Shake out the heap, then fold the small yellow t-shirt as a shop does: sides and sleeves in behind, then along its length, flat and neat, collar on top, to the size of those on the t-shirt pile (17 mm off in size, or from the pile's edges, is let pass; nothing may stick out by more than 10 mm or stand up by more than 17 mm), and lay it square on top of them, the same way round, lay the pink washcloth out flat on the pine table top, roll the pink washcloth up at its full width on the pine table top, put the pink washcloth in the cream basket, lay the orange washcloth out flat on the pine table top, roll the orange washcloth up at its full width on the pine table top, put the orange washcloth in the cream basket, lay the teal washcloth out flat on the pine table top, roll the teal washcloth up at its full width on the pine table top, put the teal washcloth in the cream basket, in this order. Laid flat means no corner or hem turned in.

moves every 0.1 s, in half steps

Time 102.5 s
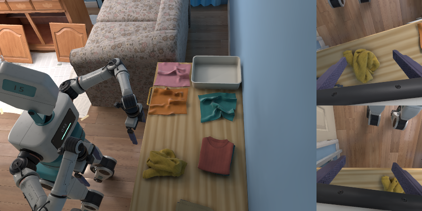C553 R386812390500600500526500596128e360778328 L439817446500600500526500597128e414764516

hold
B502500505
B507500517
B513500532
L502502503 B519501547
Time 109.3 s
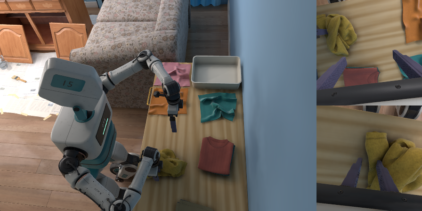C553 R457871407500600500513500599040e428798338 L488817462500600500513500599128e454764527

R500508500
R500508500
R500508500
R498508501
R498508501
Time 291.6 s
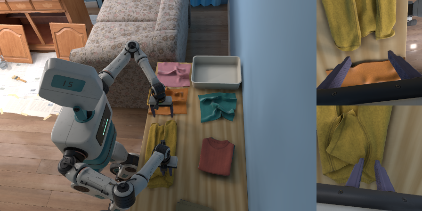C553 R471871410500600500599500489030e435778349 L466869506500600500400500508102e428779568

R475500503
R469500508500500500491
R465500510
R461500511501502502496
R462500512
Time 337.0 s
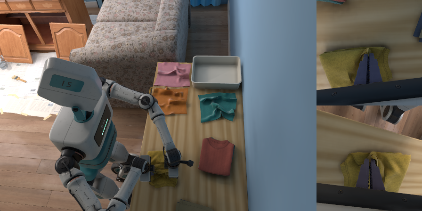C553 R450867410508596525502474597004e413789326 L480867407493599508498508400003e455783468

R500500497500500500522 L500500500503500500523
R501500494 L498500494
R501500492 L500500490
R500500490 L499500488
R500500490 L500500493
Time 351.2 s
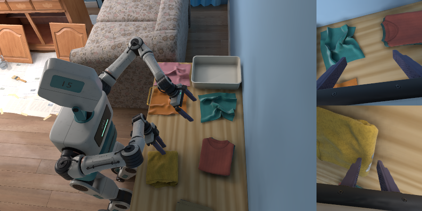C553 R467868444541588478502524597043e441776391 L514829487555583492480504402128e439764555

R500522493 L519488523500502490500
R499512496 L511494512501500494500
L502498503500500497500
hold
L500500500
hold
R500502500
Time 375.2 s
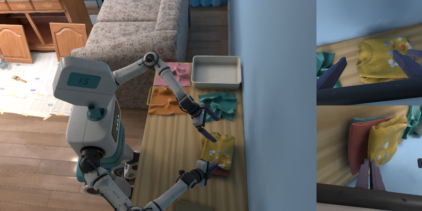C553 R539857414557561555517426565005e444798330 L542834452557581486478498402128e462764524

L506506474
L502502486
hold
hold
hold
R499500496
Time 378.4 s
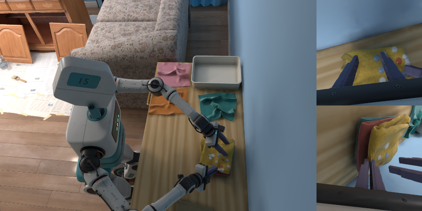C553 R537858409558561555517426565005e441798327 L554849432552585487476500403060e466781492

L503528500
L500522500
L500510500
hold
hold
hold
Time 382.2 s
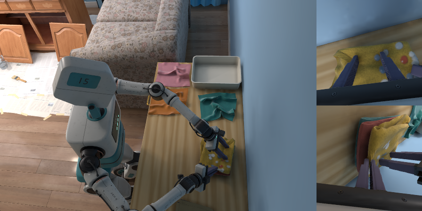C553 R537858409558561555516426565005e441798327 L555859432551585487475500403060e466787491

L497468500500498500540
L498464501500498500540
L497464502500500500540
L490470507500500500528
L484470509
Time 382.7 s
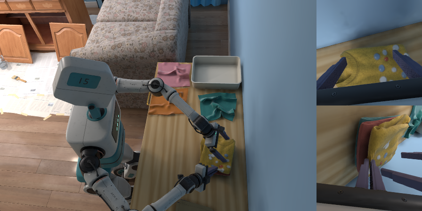C553 R537858409558561555516426565005e441798327 L553850432551585487476500403128e466781494

L477472512
L469472515
L464476518
L459480522
L458484520
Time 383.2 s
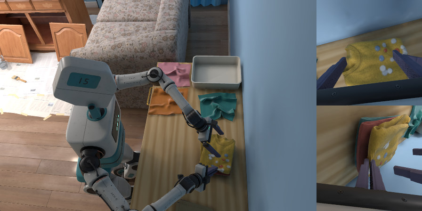C553 R537858409558561555516426565005e441798327 L545843437552585487476500403128e466772505

L460488519
L467492516
L475496513
L487498507
L496500501
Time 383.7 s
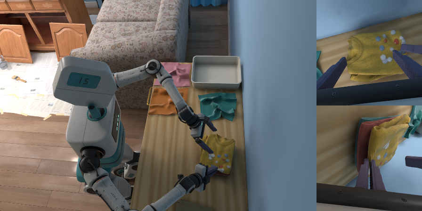C553 R537858409558561555516426565005e441798327 L537841441551585487476500403128e465768513

hold
hold
L493504507502500506460
L486506515501502512460
L480508524500502517460
L473514531501502522500
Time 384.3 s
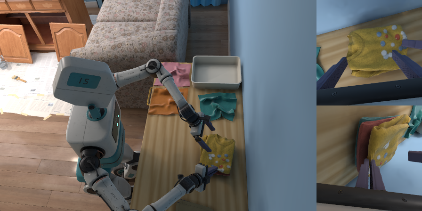C553 R537858409558561555516426565005e441798327 L534842444544589487475498403113e465768515

L467518533501502526460
L464522533502502530460
L464524528502502530460
L465526523501502529460
L466528517502502523460
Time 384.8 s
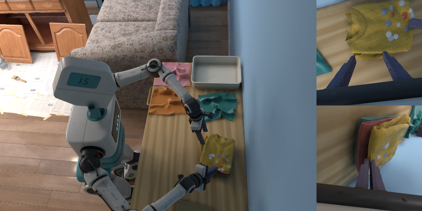C553 R537858409558561555516426565005e441798327 L525848452519597487474493404064e465773519

L468530513503500518474
L470532509501500512500
L471536508
L477540506
L485542503
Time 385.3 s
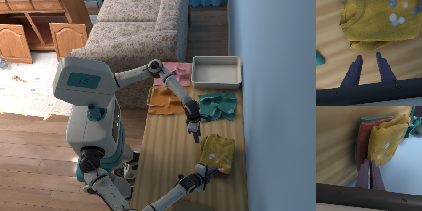C553 R537858409558561555516426565005e441798327 L517857454511599488475491404038e465777521

L493540500
L497536500
L500528500
L500520500e503502493
L500510500e500498497
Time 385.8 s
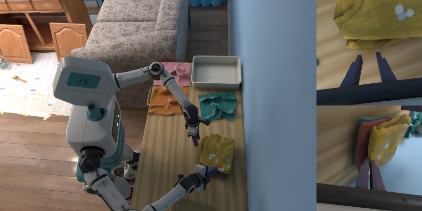C553 R537858409558561555517426565005e441798327 L516866455510599488475491404038e466780521

hold
hold
hold
L504500499
L507502500
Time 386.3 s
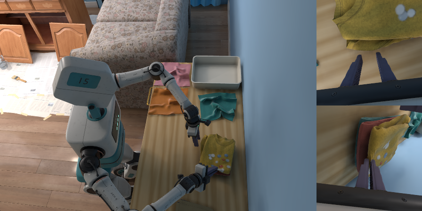C553 R537858409558561555517426565005e441798327 L516866455511599488475491404038e466780521

L508504497500500497500
L510502497
L513500498
L513500498
L512498496
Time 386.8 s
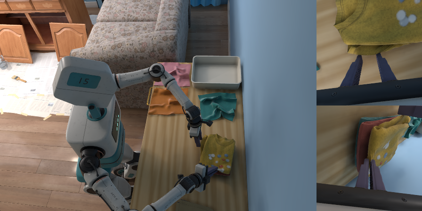C553 R537858409558561555517426565005e441798327 L519867454512599488475492404039e466781519

L512494496
L512492496
L510492497
L510494497
L512498496
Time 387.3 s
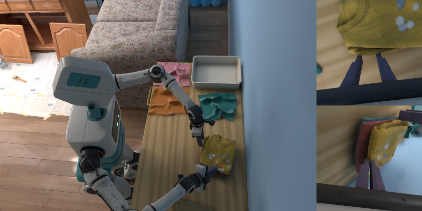C553 R537858409558561555517426565005e441798327 L523865453512599489475492404038e467781517

L512500496
L512500496
L512500496
L510500497
hold
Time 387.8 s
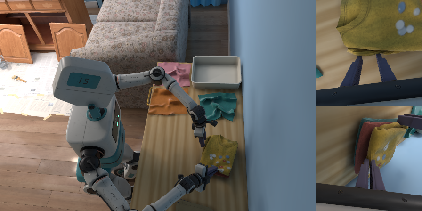C553 R537858409558561555517426565005e441798327 L525865452511599489475492404038e467783514

hold
hold
L491500504
L480500507
L475498506
L475496506
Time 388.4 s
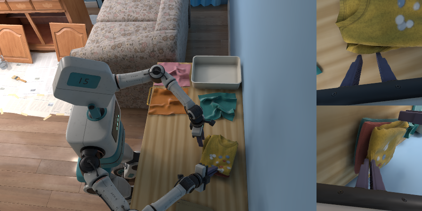C553 R537858409558561555516426565005e441798327 L522865453512599488475492404038e467781517

L482484503
L492472503
L498460501
L502454499
L505458497499500491500
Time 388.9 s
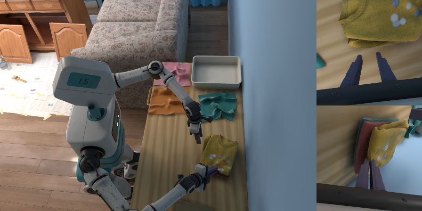C553 R537858409558561555517426565005e441798327 L520856454512599488475492404038e466776520

L513464493499500481500
L520468490498498477500
L527470483500498476500
L534472478500498476500
L537474473500498476500
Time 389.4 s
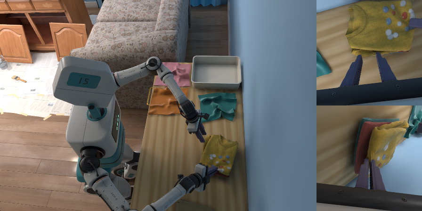C553 R537858409558561555517426565005e441798327 L526847450532594488475496403038e464770521

L537476473499498478500
L536482474499498481500
L532486480500500483500
L524490485501500487500
L511496492
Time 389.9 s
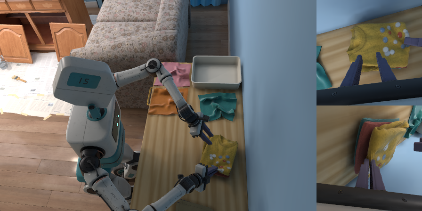C553 R537858409558561555517426565005e441798327 L534843444548587488475500403038e465768515

L503498498499500498500
L500500500499500498500
hold
hold
L500500500500500500540
L500500500500500500540
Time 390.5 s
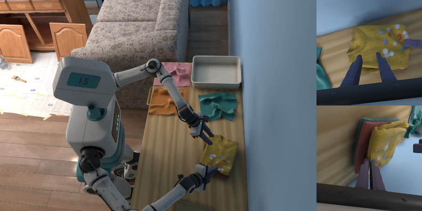C553 R537858409558561555517426565005e441798327 L535843444549586488475500403038e465768515

L500500500500500500540
L500500500500500500540
L500500500500500500540
L500500500500500500540
L500500500500500500537
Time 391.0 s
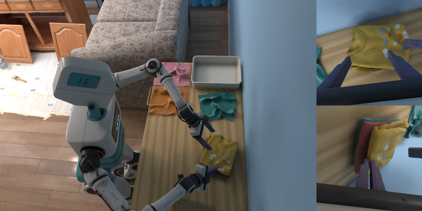C553 R537858409558561555517426565005e441798327 L535843444549586488475500403113e465768515

hold
hold
hold
R500500500500502500500
R500500500500504500500
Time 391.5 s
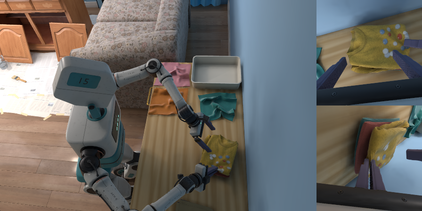C553 R537858409558561554517426565005e441798327 L535843444549586488475500403128e465768515

R500500497500506500500
R499500496500508500500
R499502496501508502500
R500502497501508502500
R500500497500508500500
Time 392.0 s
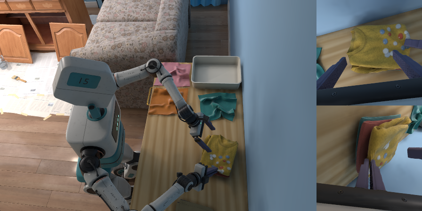C553 R537859408562561550522426563005e441798327 L535843444549586488475500403128e465768515

R500500497502506499500
hold
R500500500
hold
hold
R501496502500500500519
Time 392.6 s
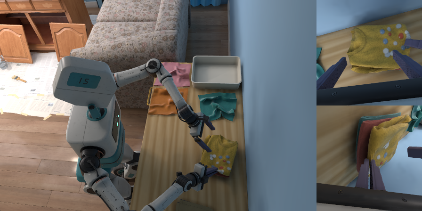C553 R537858408563560549523425562005e440799327 L535843444549586488475500403128e465768515

R502494506
R503492508
R502492506
hold
hold
hold
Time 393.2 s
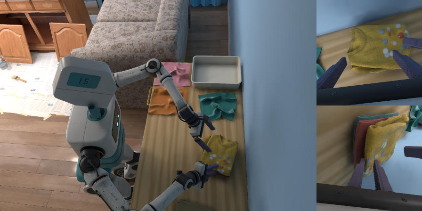C553 R538857409563560549523425562024e441798327 L535843444549586488475500403128e465768515

R495494496
R488486494
R482478488
R477474485
R477474482
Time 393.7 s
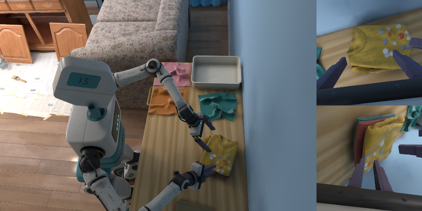C553 R533852406563560549523425562024e437796324 L535843444549586488475500403128e465768515

R480476482500502503500
R489478481506510508500
R496482481512518516500
R497486482515522521500
R499486481515522521500
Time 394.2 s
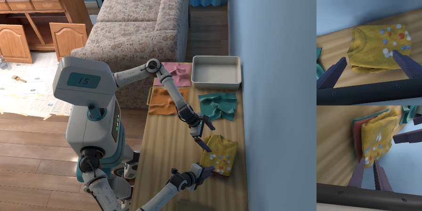C553 R531847401562564546540424551024e434794321 L535843444549586488475500403128e465768515

R499486481515522521500
R500486483515522521500
R501488484516522518500
R502490486516524518500
R504492485515524521500e508486504
